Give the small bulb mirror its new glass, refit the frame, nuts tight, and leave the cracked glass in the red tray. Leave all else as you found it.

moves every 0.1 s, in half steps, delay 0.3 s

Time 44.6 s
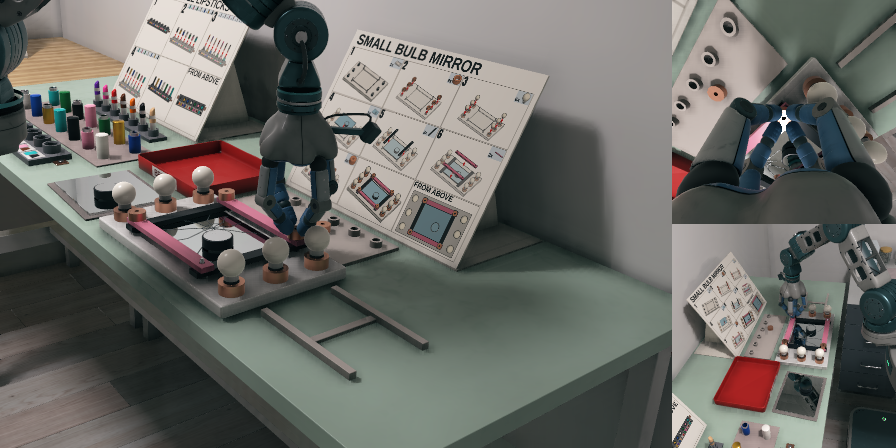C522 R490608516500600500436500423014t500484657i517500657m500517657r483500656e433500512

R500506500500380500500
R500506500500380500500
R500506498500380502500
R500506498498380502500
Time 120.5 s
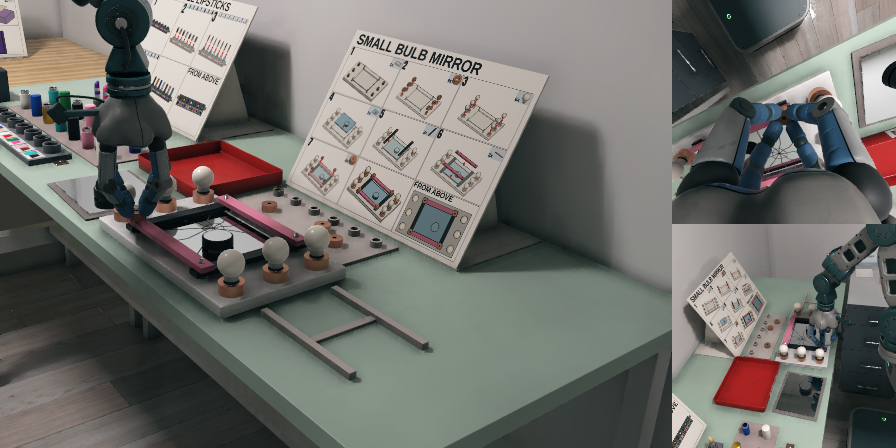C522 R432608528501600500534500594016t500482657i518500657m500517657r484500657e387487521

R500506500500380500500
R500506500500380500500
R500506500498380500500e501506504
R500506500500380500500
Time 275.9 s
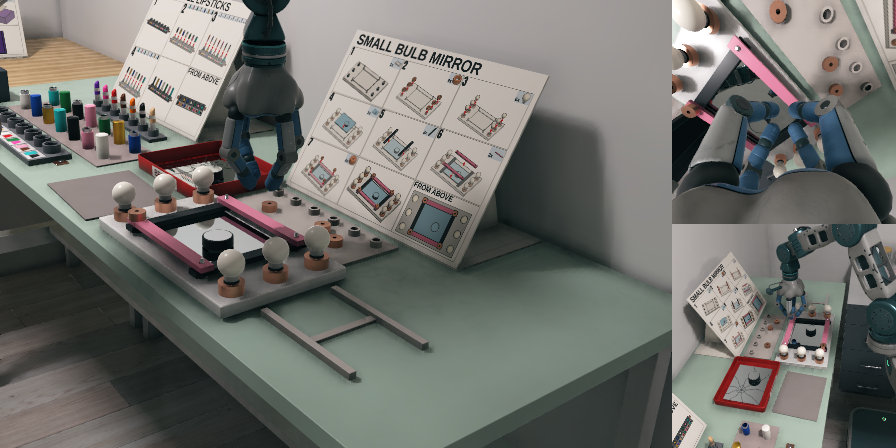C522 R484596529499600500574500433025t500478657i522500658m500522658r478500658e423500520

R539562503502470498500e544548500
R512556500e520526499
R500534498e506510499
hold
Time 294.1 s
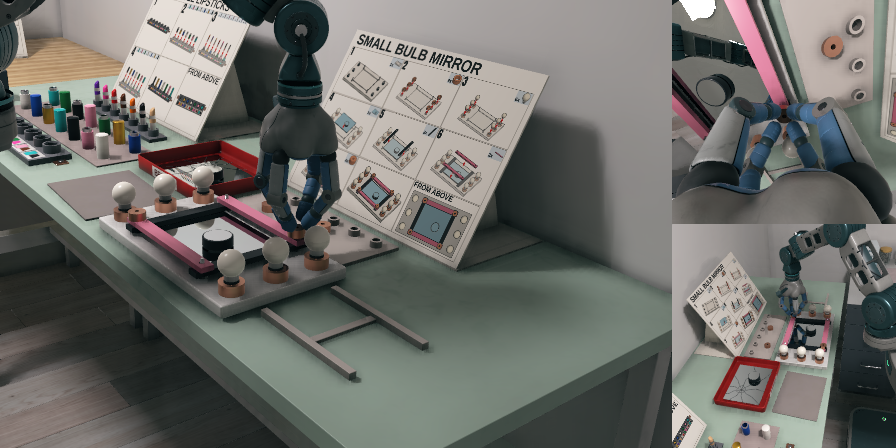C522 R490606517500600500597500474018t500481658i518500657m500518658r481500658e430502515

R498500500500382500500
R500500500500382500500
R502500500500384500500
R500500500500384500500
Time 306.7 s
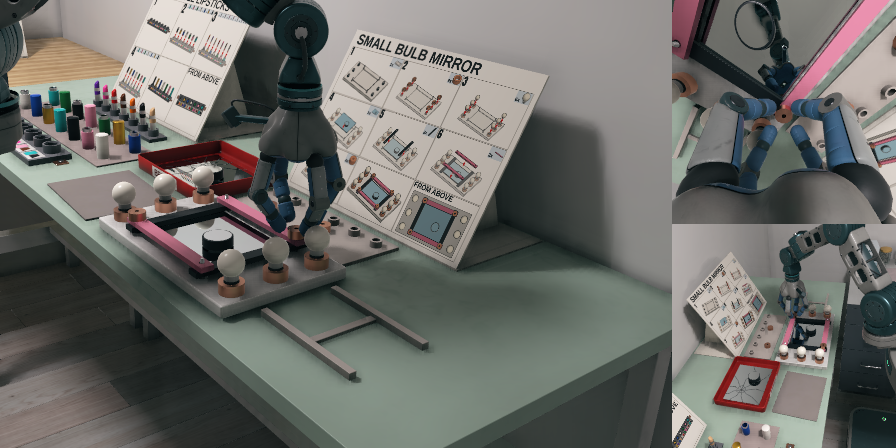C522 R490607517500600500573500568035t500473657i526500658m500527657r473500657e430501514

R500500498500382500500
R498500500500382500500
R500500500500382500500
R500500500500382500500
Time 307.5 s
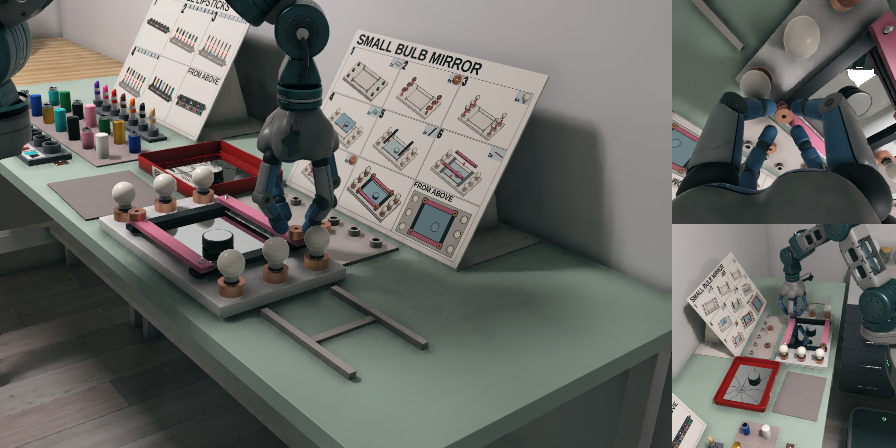C522 R490607517500600500419500559035t500473657i526500658m500527657r473500657e433499511

R498510502
R500504500
hold
hold
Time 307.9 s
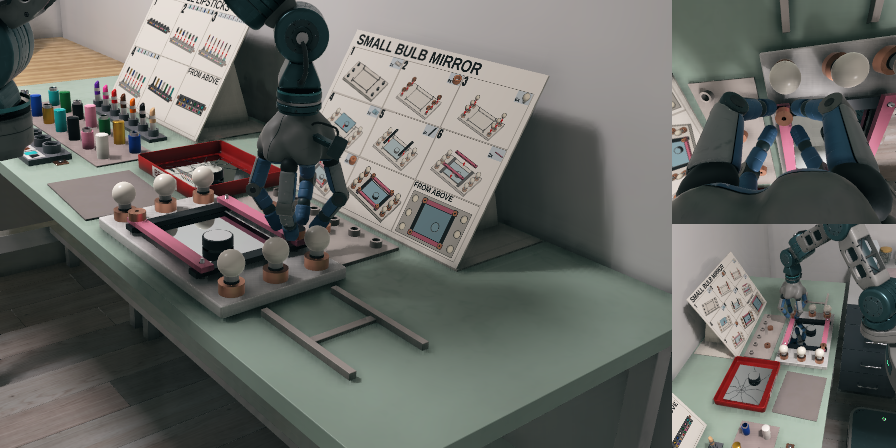C522 R490609517500600500402500521035t500473657i526500658m500527657r473500657e433500512

Rt500504500i495500500m500496500r505500500
hold
Rt500504500i494500500m500496500r505500500
Rt500504500i494500500m500496500r505500500
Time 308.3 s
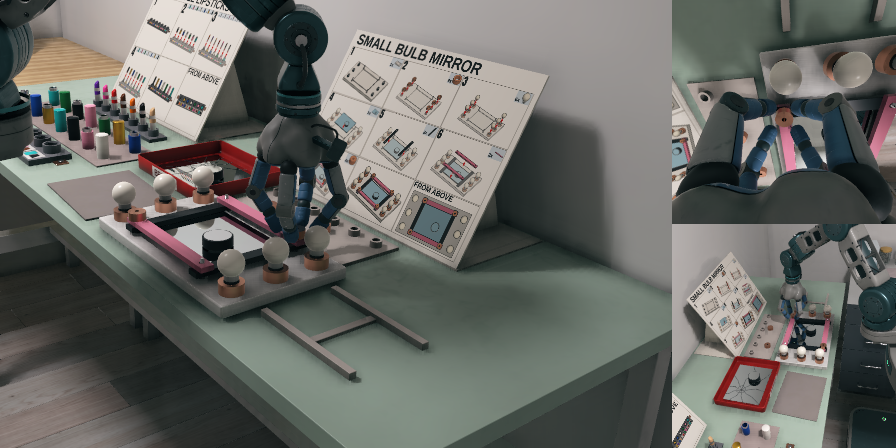C522 R490609517501600500402500521033t500474657i526500658m500526657r474500657e433500512

Rt500504500i494500500m500496500r505500500
Rt500504500i500500499m500496500r505500500
Rt500499500m500498500r500500499
Rt500509495i482500491m500486493r515500492
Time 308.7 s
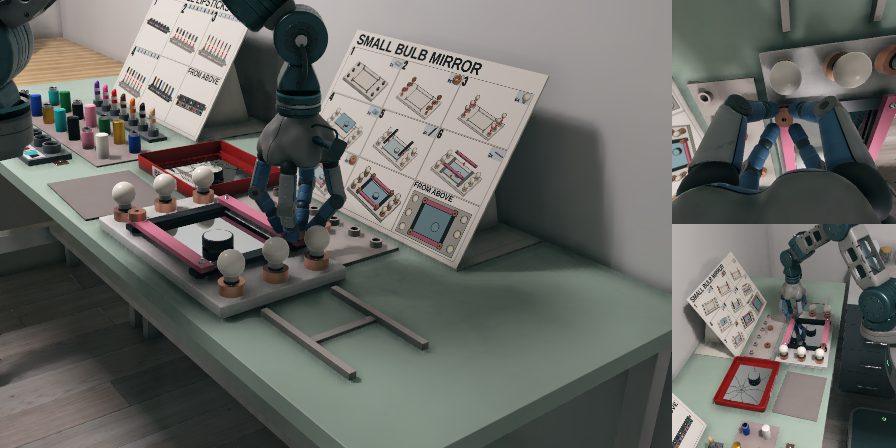C522 R490609516501600500402501521023t500479657i520500659m500521657r479500658e433500512

Rt500516491i470500484m500475486r526500485
Rt500518491i469500483m500474484r528500484
Rr527500484
Rt500516491i469500481m500473483r529500482
Rt500510494i475500484m500481488r521500487
Rt500511493i476500484m500480487r522500485
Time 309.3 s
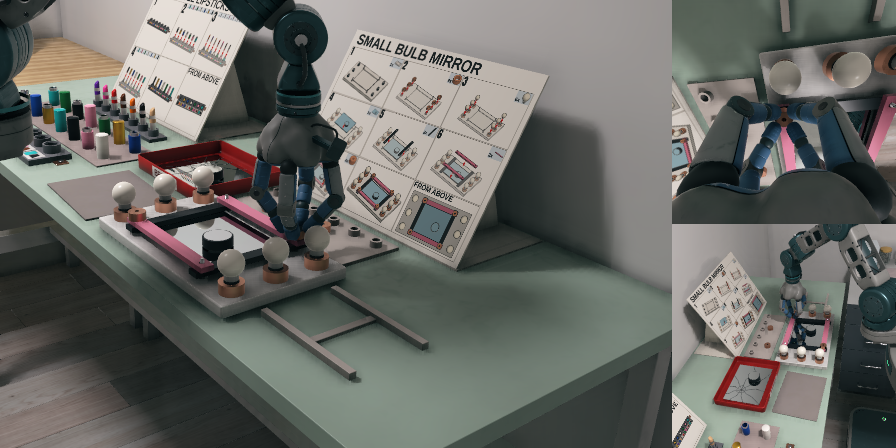C522 R490609516501600500402501522006t500487654i514500656m500512653r488500654e433499512

Rt500512493m500479486r523500485
Rt500513492i474500482m500478485r524500483
Ri473500482m500477485r525500483
R500508500500506502500t500514491i472500480m500476483r526500481
R500508500500546502500t500515491m500475483r527500481
R500508500500588500500t500515490i470500478m500474481r528500480
R500508500500608500500t500516490m500473481r529500479
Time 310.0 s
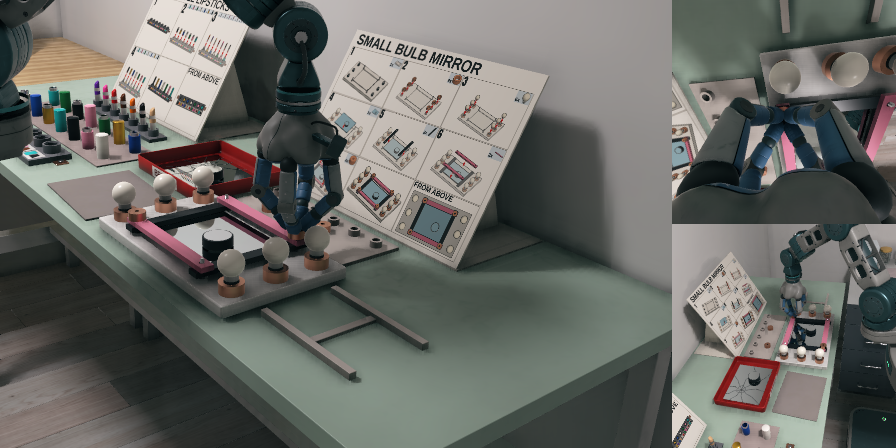C522 R490608516500600500403500523007t500487654i512500655m500513654r487500654e433500512

R500508500500612500500t500517489i469500476m500472479r530500478
R500508502500614500500
R500508502500614500500
R500508500500612500500
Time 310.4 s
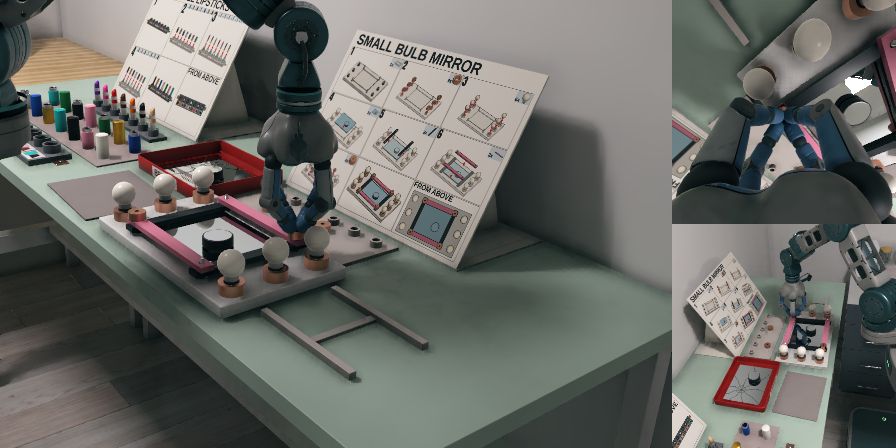C522 R490608516500600500442500581007t500487654i512500655m500513654r487500654e433500512

R500508500500612500500
R500508500500614500500e499512506
R500508500500614502500e497514507
R500508500500612500500
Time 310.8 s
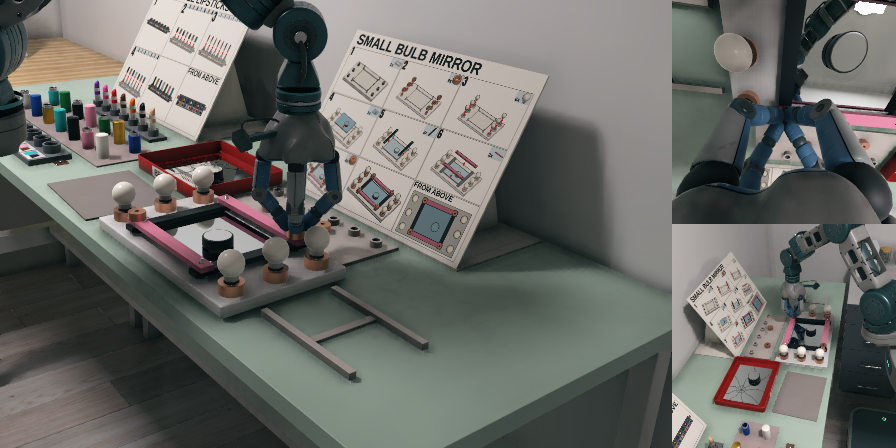C522 R490608516501600500521500598007t500487654i513500655m500513654r487500655e432501513

R500508500500612500500
R500508500500614500500
R500508500500614502500
R500508500500612502500
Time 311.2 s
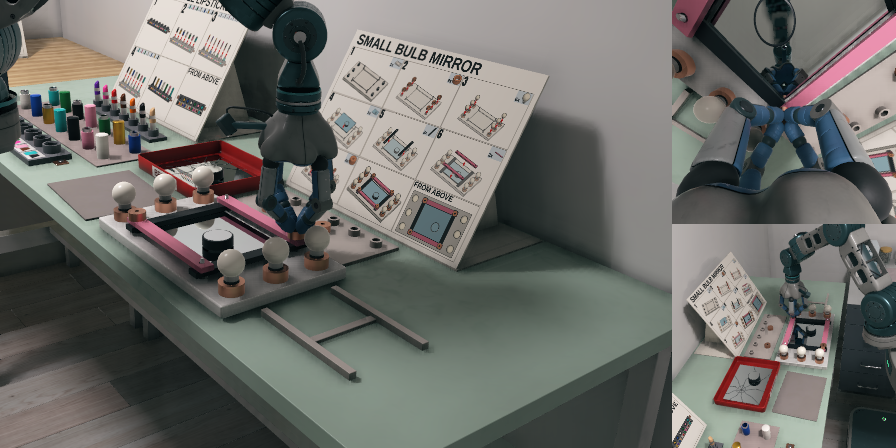C522 R490608517501600500586500550007t500487654i513500655m500513654r487500655e431502514

R500508500500610500500
R500508500500600500500
R500508500502586500500
R500508500502570500500
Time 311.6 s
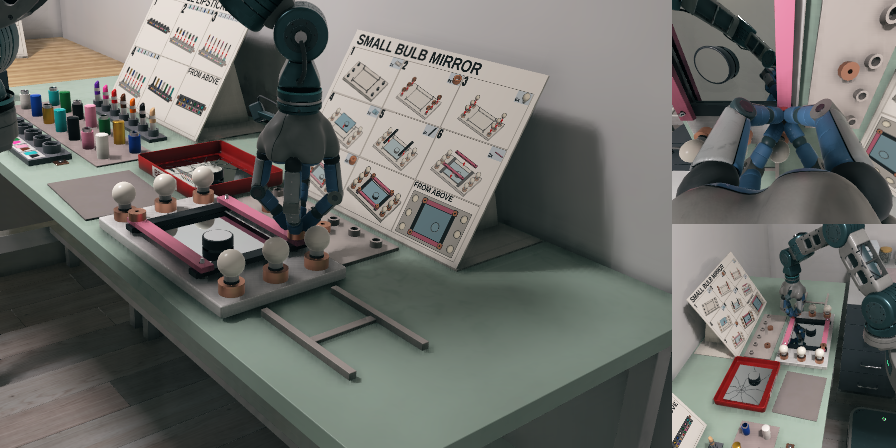C522 R490608517500600499596500471007t500487654i513500655m500513654r487500655e430503515

R500508500500560500500
R500508500500554502500e500510502
R500508500502552500500e498508500
R500508500500552500500e498508502
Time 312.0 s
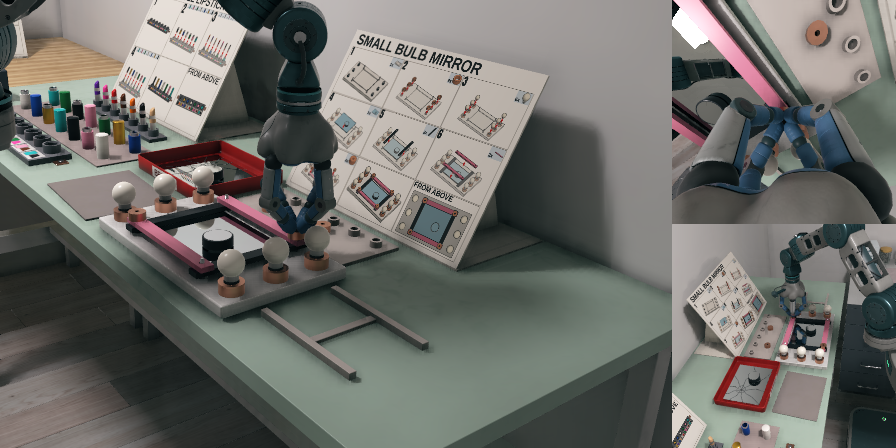C522 R490608517500600499567499425007t500487654i513500655m500513654r487500655e430504515

R500508500500554500500
R500508500500554500500
R500508500502552500500
R500508500502554500500
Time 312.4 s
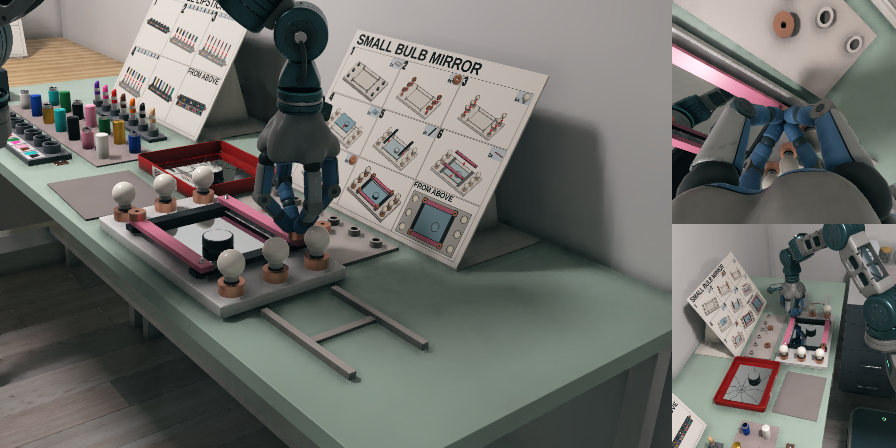C522 R490608517500600500534500406007t500487654i513500655m500513654r487500655e429505515

R500508500500554500500
R500508500500554500500
R500508500500554500500
R500508500500554500500
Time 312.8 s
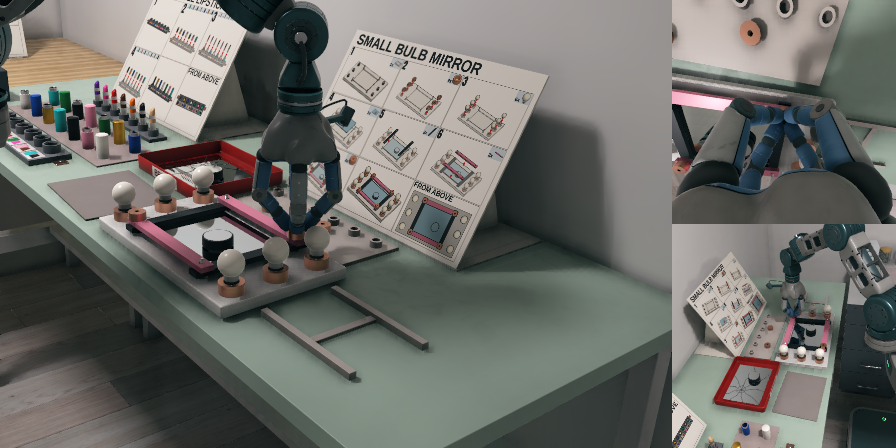C522 R490608517500600500497500400007t500487654i513500655m500513654r487500655e429505515

R500508500500552500500
R500508500500542500500
R500508500500530500500
R500508500500524500500
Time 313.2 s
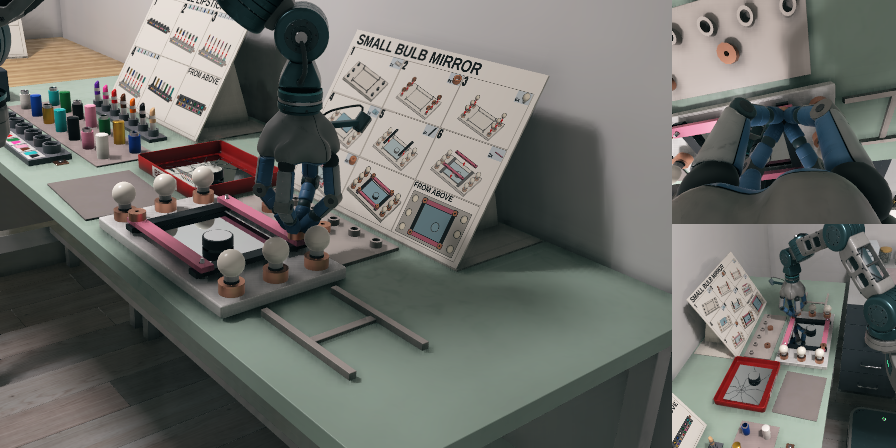C522 R490609516500600500461500408007t500487654i513500655m500513654r487500655e429506515

R500508500500522500500
R500500500500494500500
hold
hold
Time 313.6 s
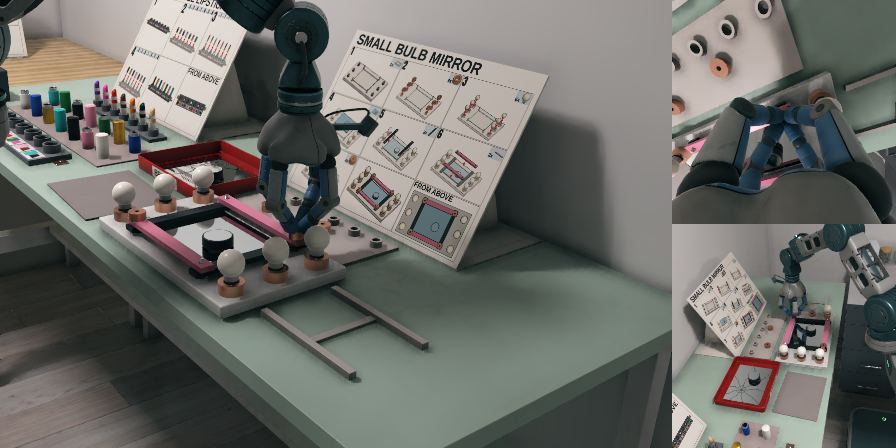C522 R490609516500600500447500415007t500487654i513500655m500513654r487500655e429506515

hold
hold
R500502500t500515490i470500478m500474481r528500479
Rt500507496i483500489m500485491r516500490
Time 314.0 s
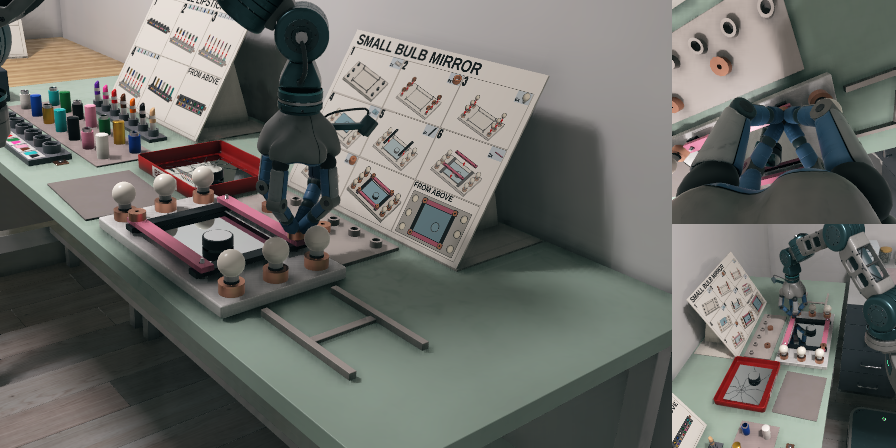C522 R490608516500600500451500413007t500487654i513500655m500513654r487500655e429505515

Rt500497502i501500500m500501501r499500500
R500498500t500492504i509500503m500508504r492500503
R500480500t500491504i510500503m500509504r491500503
R499460506500494498500t500491503m500509503
R494446529500462498500t500497501i503500501m500504501
R484446559500428500500t500501500m500501500r499500500
R478464584500408500500t500502500
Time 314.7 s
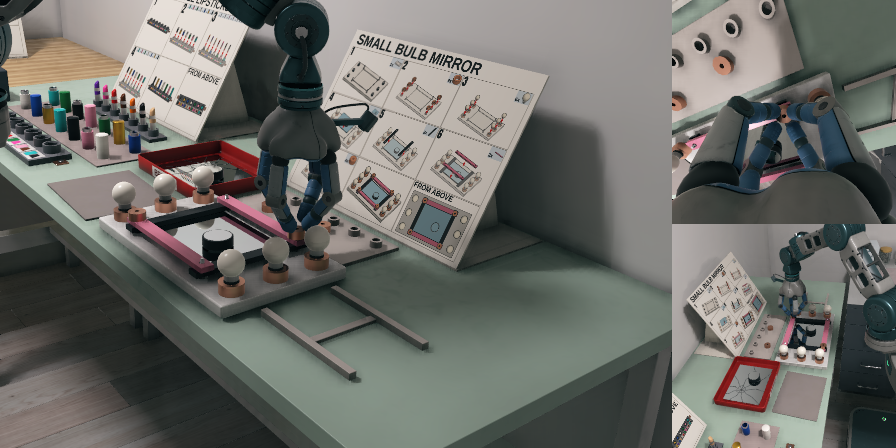C522 R490604517500600500453500412023t500478658i521500658m500521657r479500657e427503516

R474484599500400502500
R473496605498398502500
R475502605500396500500
R473506605500396500500
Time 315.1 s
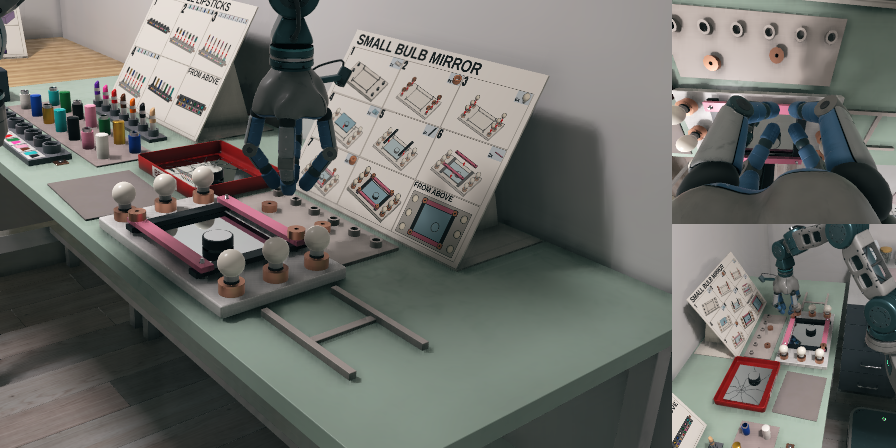C522 R486596533500600500514500401024t500479658i521500658m500522658r479500657e421500522

R474514599500400500500
R479536578500414500500e500522540
R487556552502432500500
R494560525502462500500
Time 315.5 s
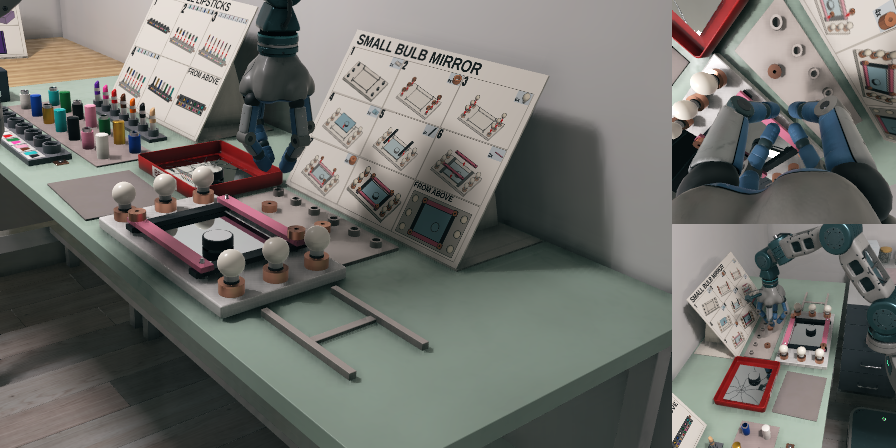C522 R479598555500600499579499438024t500479658i521500658m500522658r479500657e419501532

R499550506
R500528498
R500510498500500500500
R500500500
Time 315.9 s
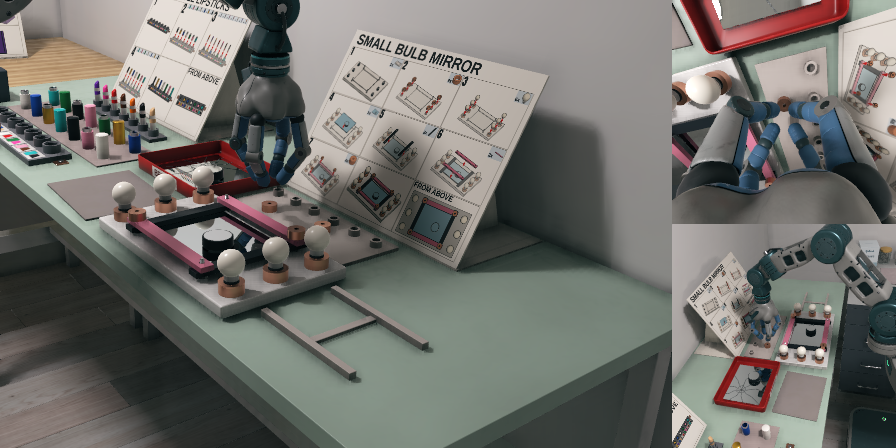C522 R478609562500600500594500466024t500479658i521500658m500522658r479500657e421506537

hold
R500502500t500494500i505500500m500505500r495500501
R500520500
R502538500r496500500
R502544500
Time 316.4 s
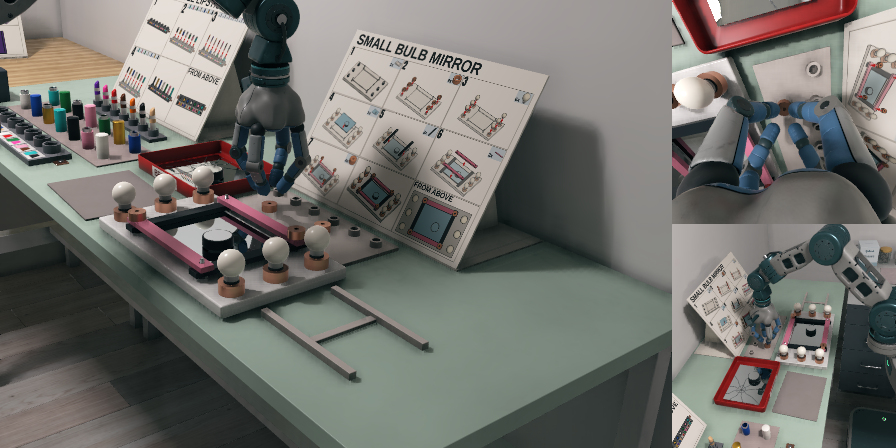C522 R477610562500600500594500467024t500479658i522500658m500522658r479500657e422507537

R500536500
R500520500r499500500
hold
Ri501500500
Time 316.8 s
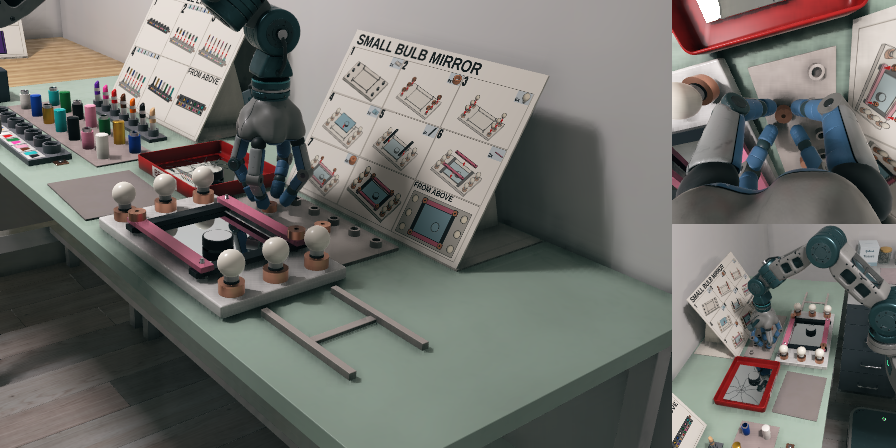C522 R478618562500600500594500466035t500473658i526500658m500527658r474500658e425510538

hold
Rt500505500i495500500m500495500r505500500
hold
Rt500505500m500495500r505500500
Rt500505500i495500500m500495500r505500500
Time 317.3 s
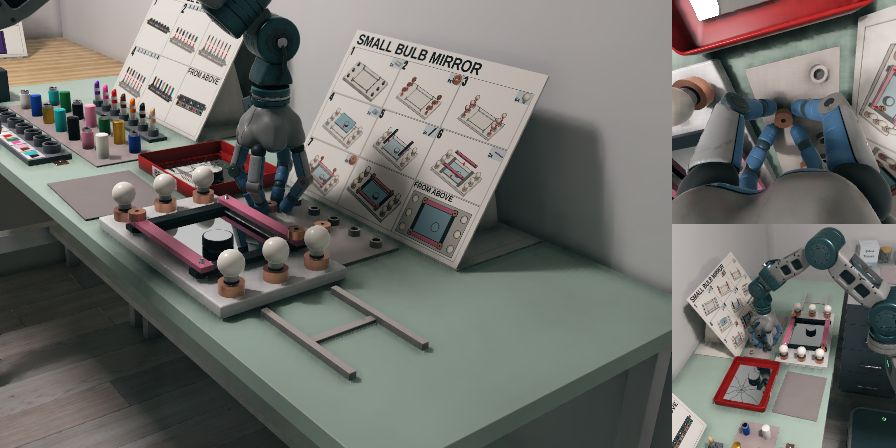C522 R478619562500600500594500467034t500473658i526500657m500527657r474500657e425510538

Rt500505500i495500500m500495500r505500500
Rt500501500i499500500m500495500r501500500
Rt500503499i495500498m500496498r505500498
Rt500506496i491500495m500491495r509500495
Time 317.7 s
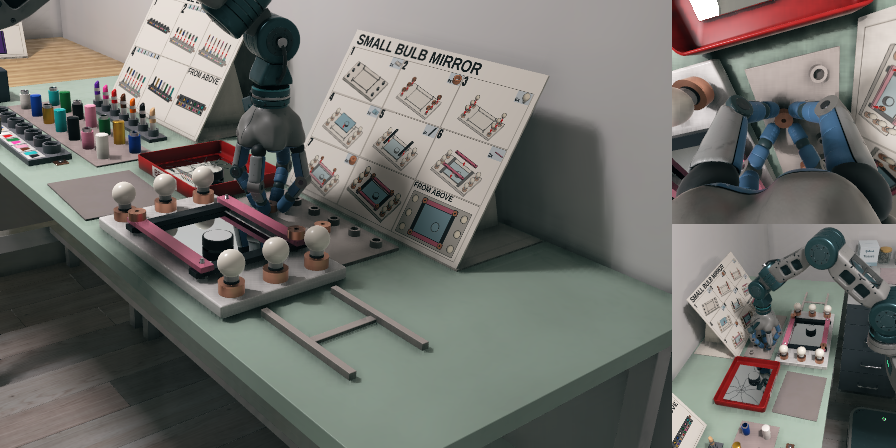C522 R478618563500600500594500467022t500480658i521500658m500521658r479500658e425510538

Rt500509495i487500493m500488493r513500493
Rt500508496
R498502498r512500495
R498482498m500489495
R498456498
R500422500
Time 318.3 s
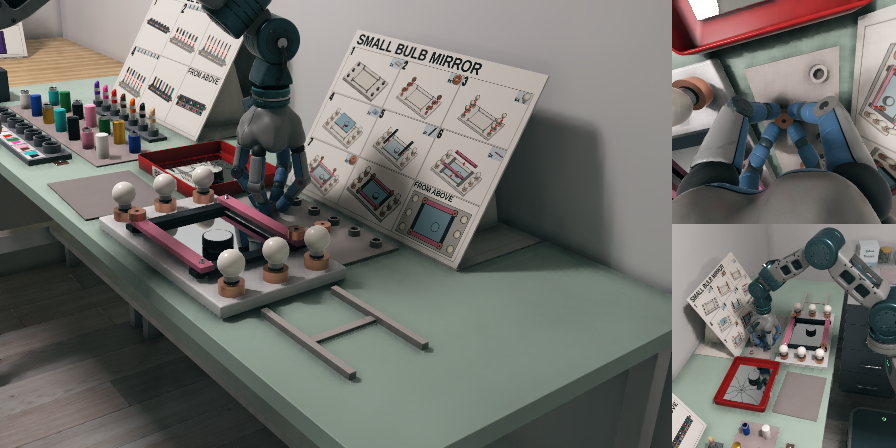C522 R478619562500600500594500467020t500480657i519500657m500520657r480500657e425510538

R498406498500494500500
R491420493500456502500
R480446487500416502500
R469470480500396500500
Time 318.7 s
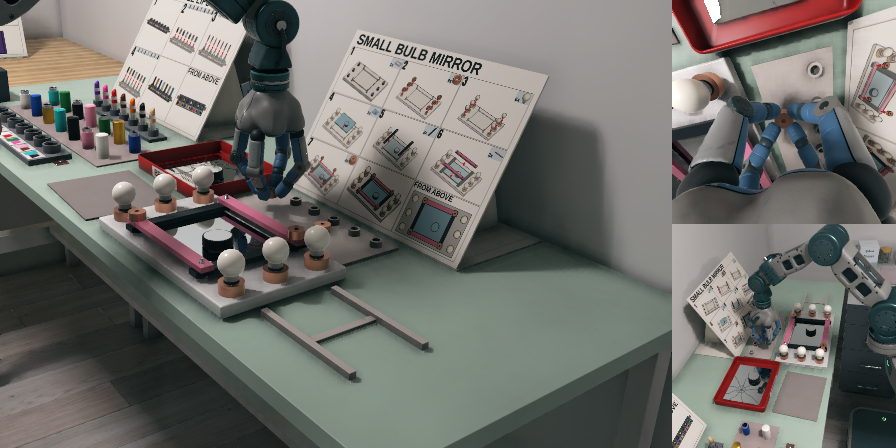C522 R478607562501600500594499467020t500480657i519500657m500520657r480500657e420504536

R460484475500394500500
R456494474498394500500e466478489
R458504474498392502500e468482488
R460516475498392502500
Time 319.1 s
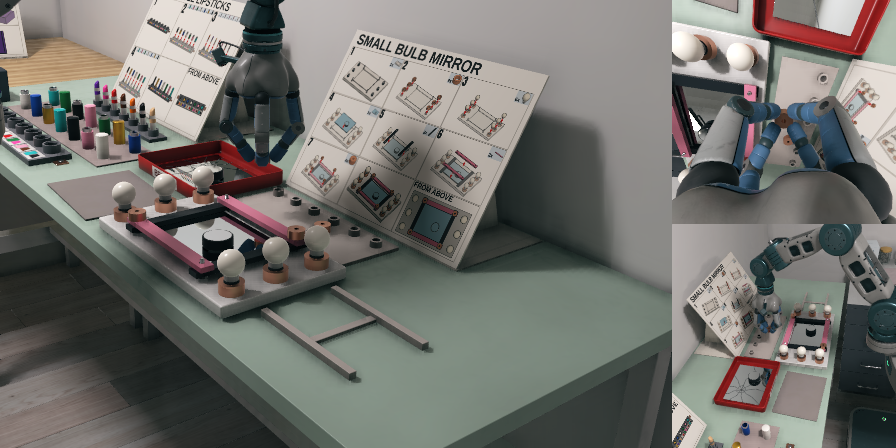C522 R472597559501600501596499527020t500480657i519500657m500520657r480500657e414496531

R466528477498398500500
R478536485500424500500
R489540495500454500500
R498528498500480500500
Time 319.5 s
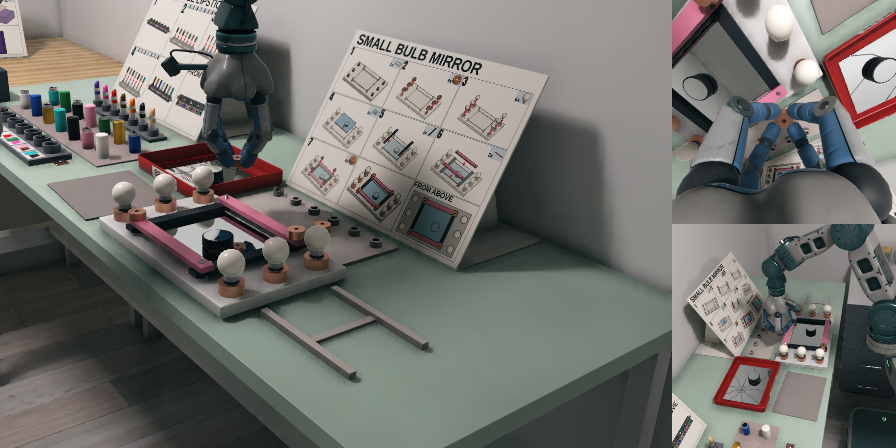C522 R464599553500600500548500588020t500480657i519500657m500520657r480500657e409493529

hold
hold
hold
R500518502498500500500
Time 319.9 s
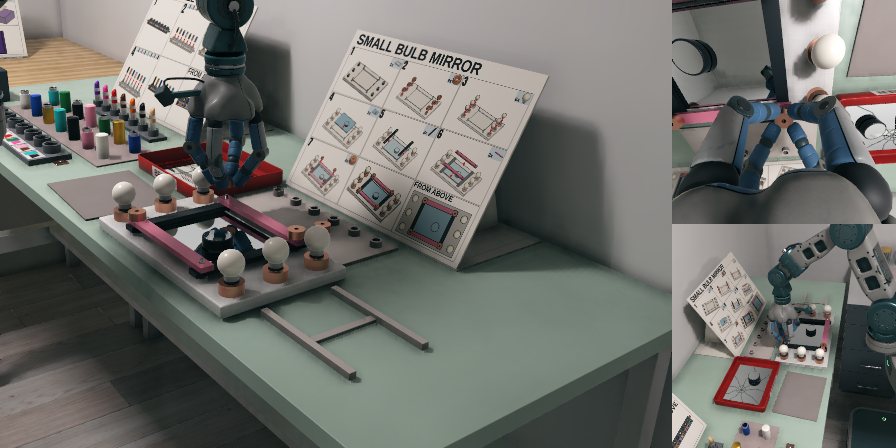C522 R462605552500600500520500598020t500480657i519500657m500520657r480500657e411494529

R500532502
R500524502
hold
R500502500
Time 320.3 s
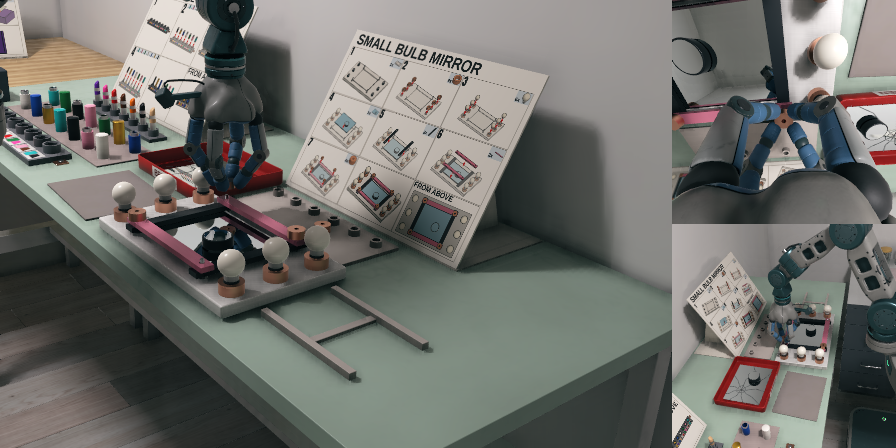C522 R461608552500600500520500598020t500480657i519500657m500520657r480500657e413495530

hold
Rt500505498i491500496m500492496r509500495
R500504500t500502500i497500499m500497499r503500499
Rt500499500i501500500m500501500r499500500
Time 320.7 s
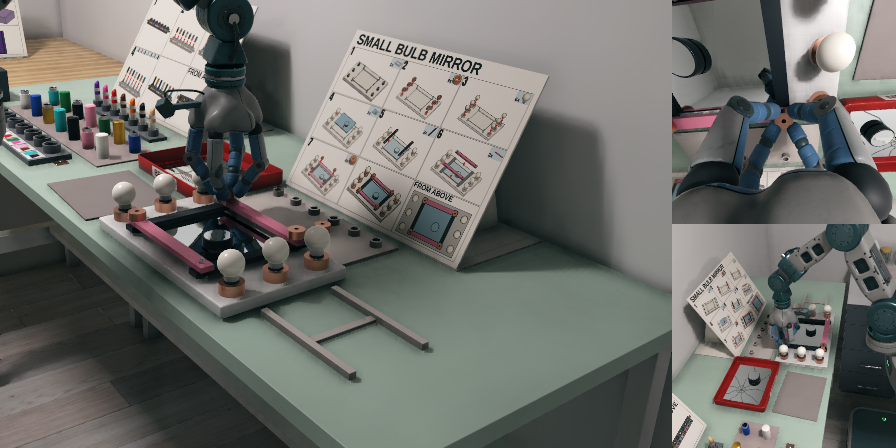C522 R462609552500600500520500598021t500480657i520500657m500520657r480500657e413495530

Rt500497500i503500500m500503500r497500500
R500500500t500495500i505500500m500505500r495500500
R500486500t500496500
R500472500r496500500
R500478500t500499500i502500500m500502500
Rt500499500
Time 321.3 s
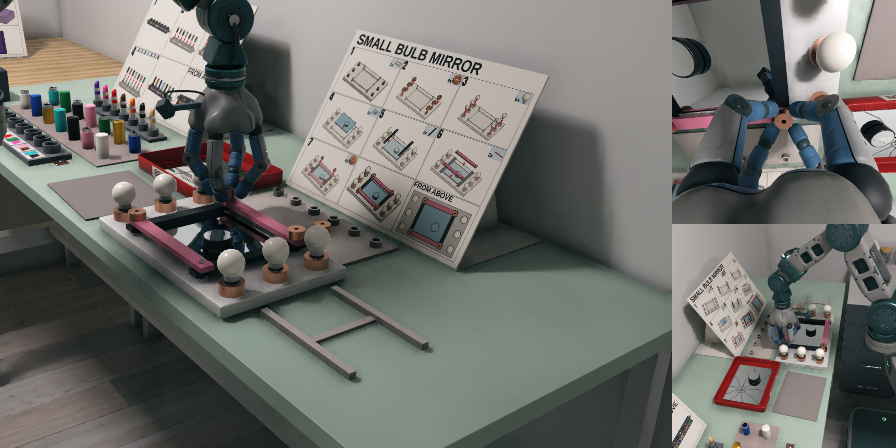C522 R462609552500600500520500598030t500475657i524500657m500524657r476500657e412495530

R500498500t500499500
Ri501500500m500501500
R500500500500494500500t500505500i496500500m500495500r506500500
R500500500500458500500t500505500m500491500r510500500
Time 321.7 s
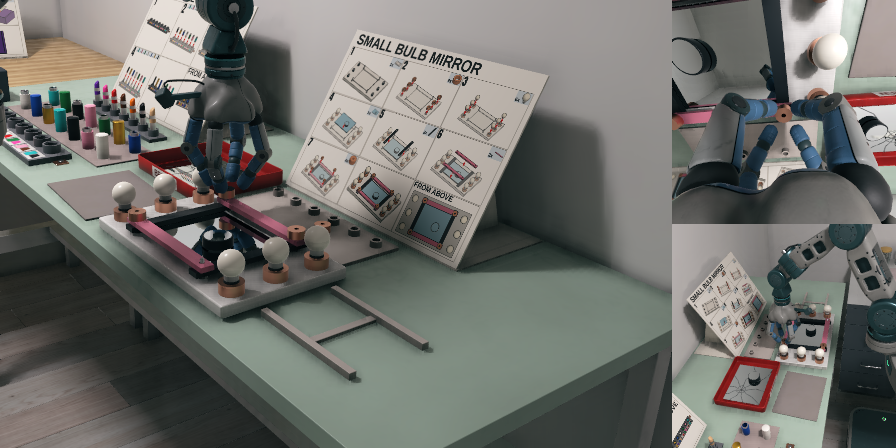C522 R462606552500600500520500598033t500474657i526500657m500526657r474500657e411494530

R500500500500420500500t500505500i496500500m500496500r505500500
R500500500500402502500t500505500i496500500m500496500r505500500
R500500500500398500500t500505500i496500500m500497500r503500500
R500500500500398500500i496500500
